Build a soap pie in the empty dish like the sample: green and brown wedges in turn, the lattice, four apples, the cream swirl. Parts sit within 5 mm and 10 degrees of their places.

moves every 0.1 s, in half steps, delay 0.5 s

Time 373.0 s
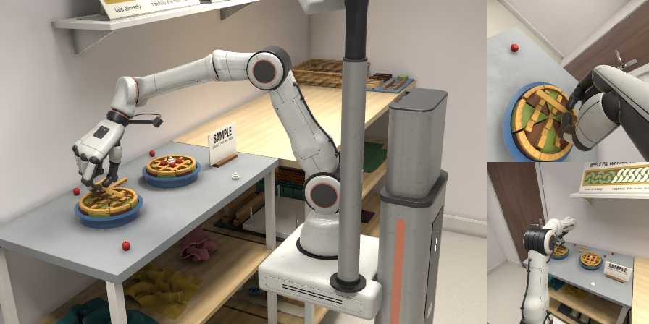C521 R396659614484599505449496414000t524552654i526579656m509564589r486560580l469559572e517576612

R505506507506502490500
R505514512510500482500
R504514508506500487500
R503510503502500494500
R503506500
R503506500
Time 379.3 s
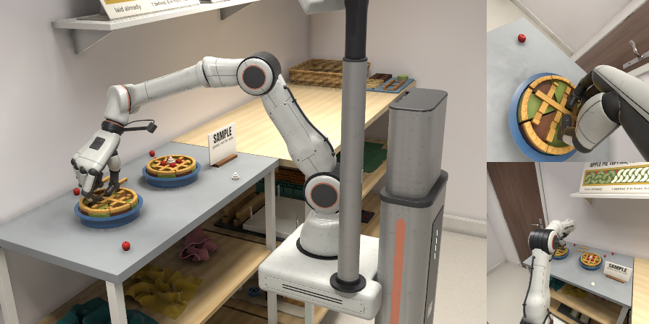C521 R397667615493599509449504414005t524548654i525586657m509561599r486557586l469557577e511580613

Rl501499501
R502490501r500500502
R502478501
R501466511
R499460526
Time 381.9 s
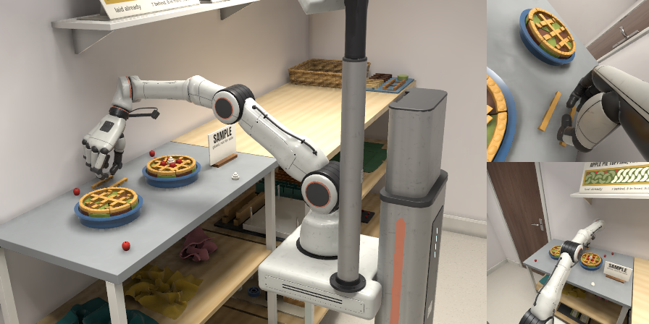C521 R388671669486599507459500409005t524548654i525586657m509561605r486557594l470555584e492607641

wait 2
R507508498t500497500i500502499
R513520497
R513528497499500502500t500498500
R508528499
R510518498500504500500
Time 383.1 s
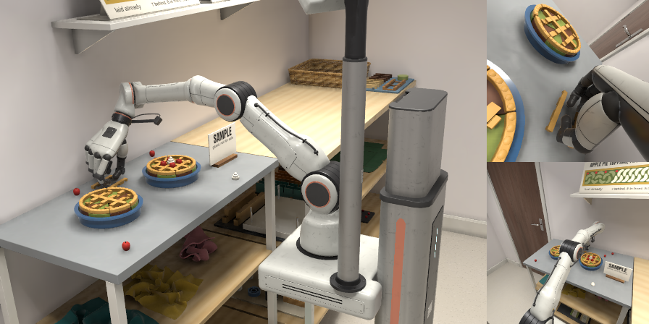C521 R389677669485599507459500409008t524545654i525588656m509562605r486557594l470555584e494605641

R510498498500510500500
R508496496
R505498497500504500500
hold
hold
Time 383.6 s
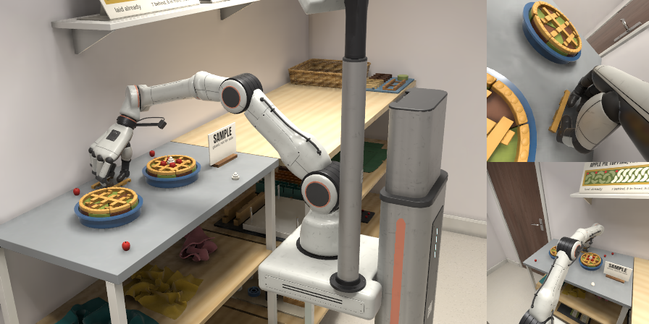C521 R392678667486599508451500413008t524545654i525588656m509562605r486557594l470555584e498598638

hold
R499484502
R497470503
R500458503500506500500
R502456501500514500500
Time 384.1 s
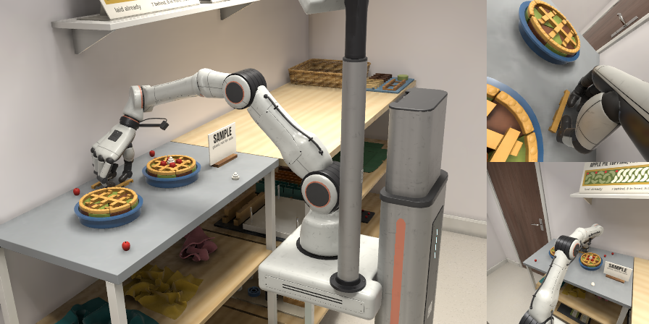C521 R394678667487599508446500416008t524545654i525588656m509562605r486557594l470555584e500595636

R506468499498524499500
R507486501497530497500
R507496501498534499500
R507496501498536499500
R508494499498538499500
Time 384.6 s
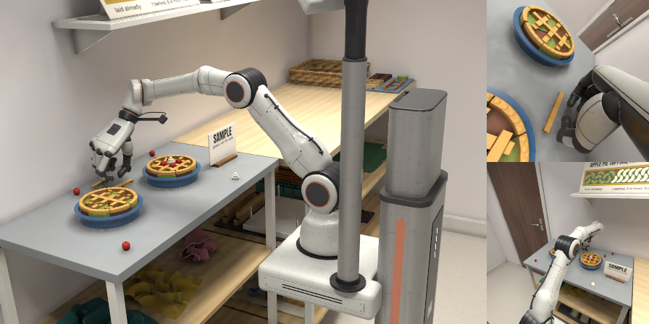C521 R393672667487599509443500418008t524545654i525588656m509562605r486557594l470555584e501595636

R508496499498536499500
R508496499498536499500
R509496502498536499500
R509496502498536499500
R509496502498536499500
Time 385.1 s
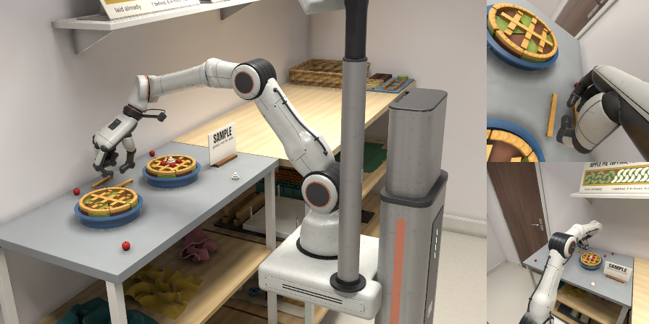C521 R395669668493599509421500439008t524545654i525588656m509562605r486557594l470555584e507588632

R509496502497536500500
R508496499497536500500
R508496499500536500500
R509496502500534500500
R509496502497536500500
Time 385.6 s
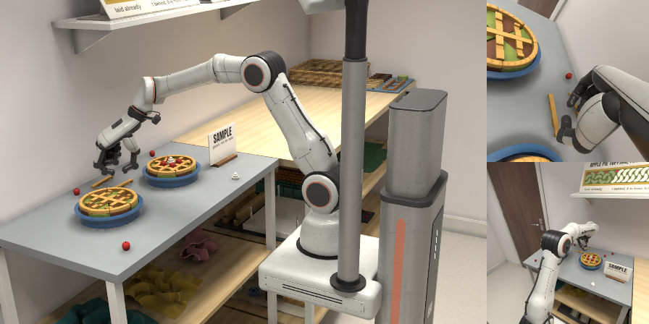C521 R397668668498600508405500469008t524545654i525588656m509562605r486557594l470555584e513582626

R510498501497536500500
R510500501498536499500
R509502502498536499500
R507500501499534502500
R507500501499532502500
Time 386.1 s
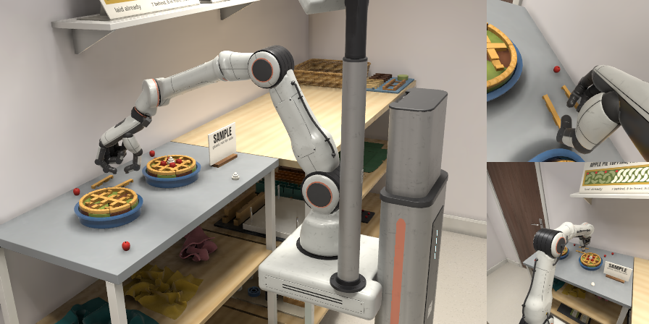C521 R399668668500600505400500504008t524545654i525588656m509562605r486557594l470555584e519577621

R509500502500528500500
R507500501500524500500
R506500499500516500500
R506500499500510500500
R504500501501506498500
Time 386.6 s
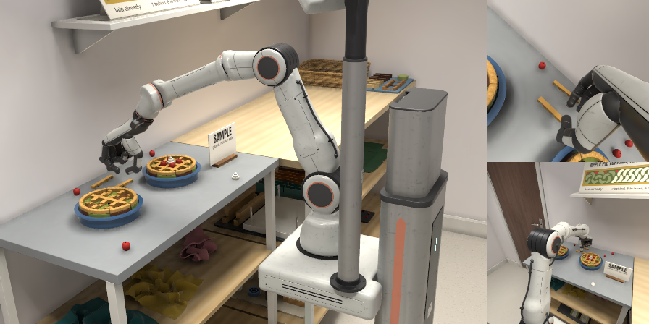C521 R400668668500600501407500537008t524545654i525588656m509562605r486557594l470555584e522575617

hold
hold
hold
hold
hold
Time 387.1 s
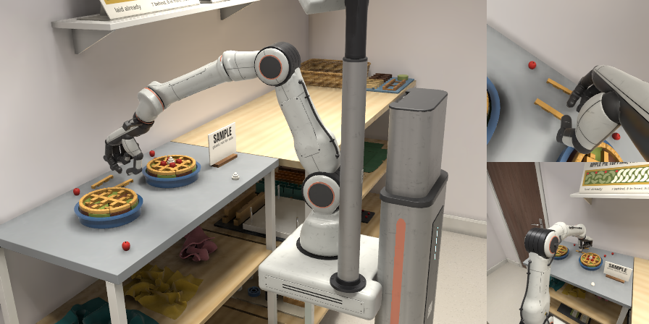C521 R401669669499600500415500552008t524545654i525588656m509562605r486557594l470555584e523574615

hold
R503500500
hold
R503498500
hold
R501500498
R498508499
R497518497499502502500
R497526497
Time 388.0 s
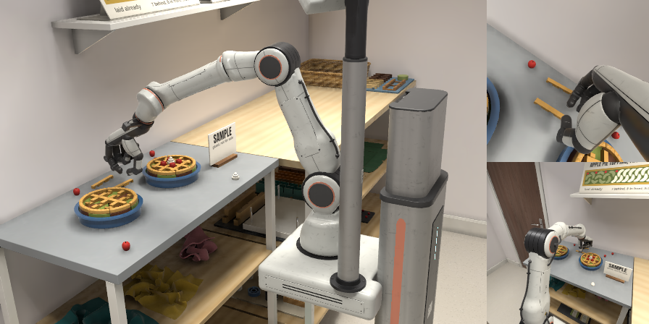C521 R402669669500600500415500553008t524545654i525588656m509562605r486557594l470555584e523575615

R498528499
R500526500500500500500
R501522498
R503518500
R503510500
R502504501
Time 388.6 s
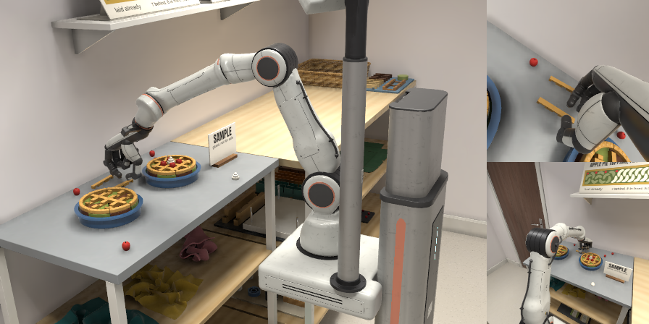C521 R401674668500600500415500553008t524545654i525588656m509562605r486557594l470555584e521575616

R503502500i499500501
hold
Ri499501502
R503500500t500503500i500499501
R504498501t500505500i500496501
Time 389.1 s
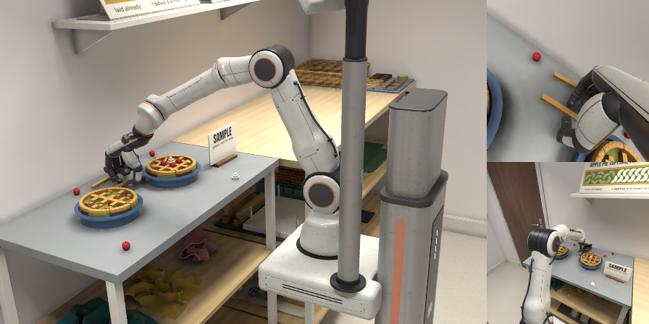C521 R400679668500600500415500553008t524545654i525588656m509562605r486557594l470555584e519576616

R504494501
Rt500503500i500495500
Rt500503500i500495500
Ri500495500
Rt500498500i500499500
Rt501501499i501498498m500500499r500500499l500500499
Rt501504498i501495497m500500496r500500496l501501497
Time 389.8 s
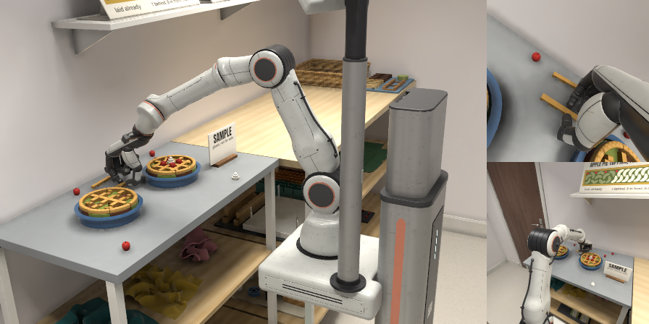C521 R400678668500600500415500553002t524549654i525584657m509561605r486557594l470555584e519576616

R503496500t501507497i501494497m500500495l501501496
R503484500m500500495r500500496l501501496
R501472498500502500500t501507497i501494497m500500495r500500496l501501496
R502460491500508500500m500500496r500500496
R505458481500516500500m500500496r500501496l500501497
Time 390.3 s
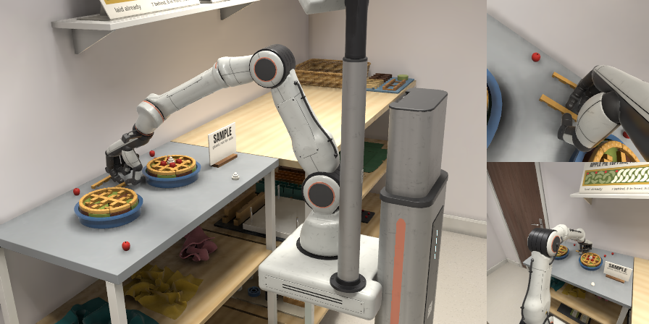C521 R400678668500600500415500553000t524550654i526581657m509561605r486557594l470555584e519576616

R509466471500524500500m500500496r500501496l500500497
R511478462501532498500m500500496r499501496l500501497
R512484458501536498500m500501496r499501496l500501497
R512482455503538500500
R512482455503538500500m500502498r500502498l500501498
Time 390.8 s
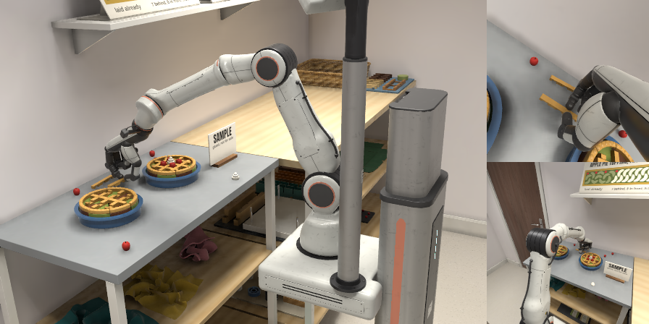C521 R401673667500600500417500556000t525552654i526580656m509562597r486557587l470557578e521575615

R512482455501538498500
R512482455501538498500
R512484455501538498500m500500499r499502499
R512484455500538497500
R512484455500538497500
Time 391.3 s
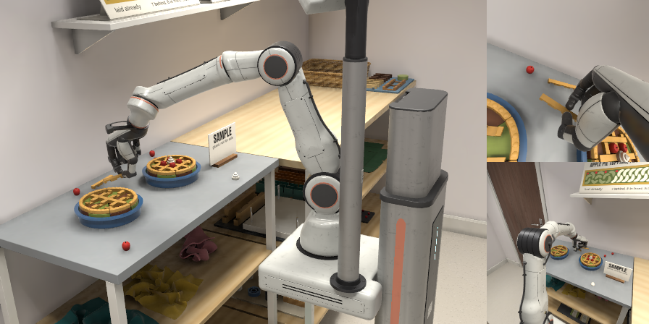C521 R403667658499600500437499578000t525552654i526580656m510563590r486558581l469559573e524573609

R512484455501536496500
R513484453501538496500
R512486455500538497500
R512488455500538497500
R512492455500538497500
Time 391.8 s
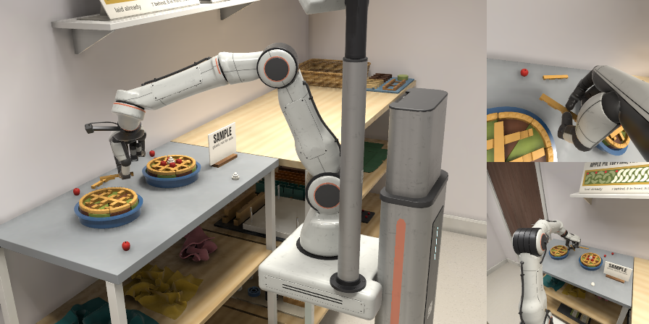C521 R405662646498600501469498595000t525552654i526580656m510564589r486561579l469559572e522574604

R512496455500536497500
R512498455500536497500
R512500458500536497500
R508508465500532497500
R509516471500526497500
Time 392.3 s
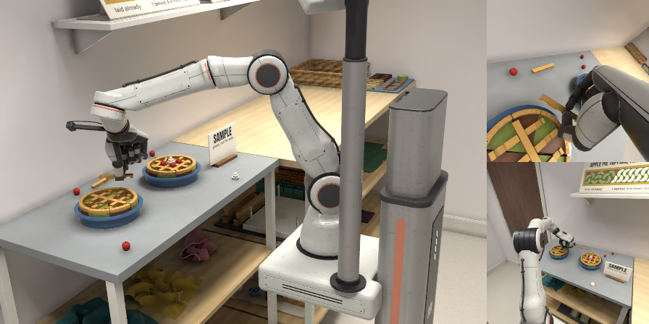C521 R408658633499600503504497600000t525552654i526580656m510564589r485561579l469559572e515577600

R508518478500518497500
R506514487500512497500
R505506494498506499500
hold
R503498500
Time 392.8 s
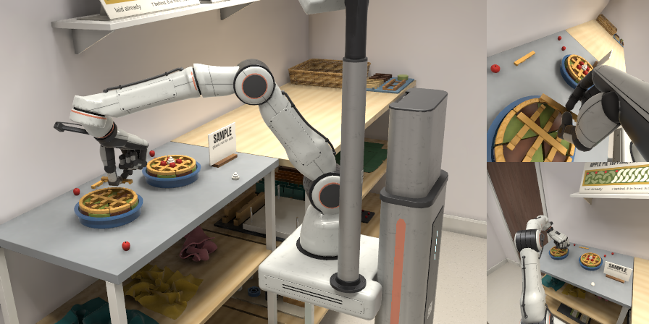C521 R410658622500600504536497593000t525552654i526580656m510564589r485561579l469559572e505582596

hold
R502498501
hold
hold
R503498503
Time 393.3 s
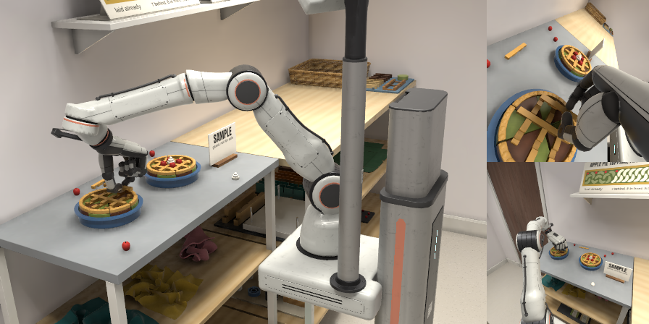C521 R411661619501600504546496589000t525552654i526580656m510564589r485561579l469559572e502585595

hold
hold
R502496501
hold
R497500500500502500500
R490506497497504500500
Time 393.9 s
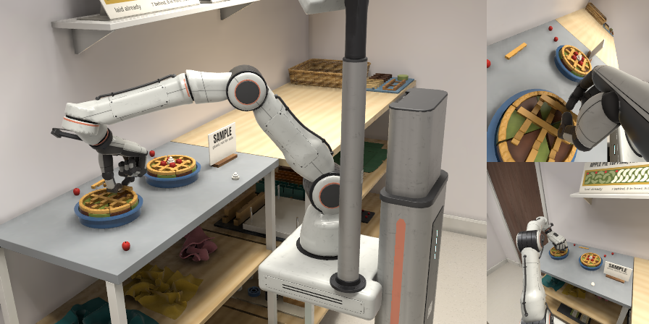C521 R411661619502600503546496589000t525552654i526580656m510564589r485561579l469559572e502585595

R487510497497504500500
R493512499499502502500
R500510500
R503506500
R503504500
R504504501
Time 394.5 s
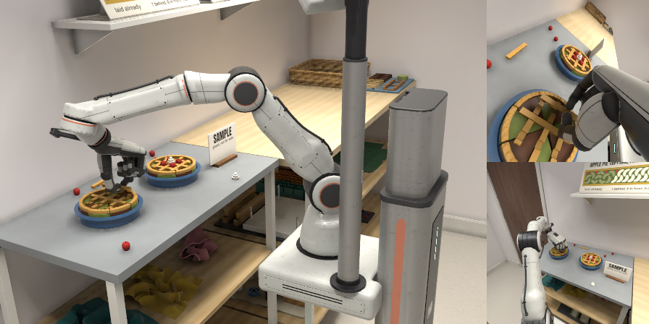C521 R410661618502600503547497588000t525552654i526580656m510564589r485561579l469559572e500586595

R505502504
hold
R505498504
R505498504
R505498507
